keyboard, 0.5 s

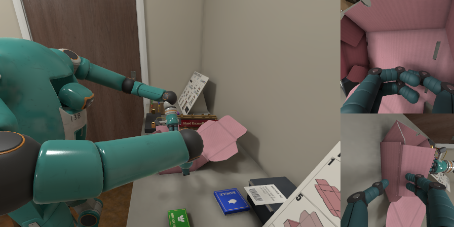R 31 346 525, -1 64 77, -20 -75 63, 36, tips 0 -27 145, 12 25 146, -12 26 146. L 10 403 694, 7 81 -59, -10 59 80, 0, tips 0 26 126, 12 21 98, -12 21 94. Base. Camera 425, -1 33 94, 100 2 0

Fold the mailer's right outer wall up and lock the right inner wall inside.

R> a5 f2 w39 k17 e3 l2
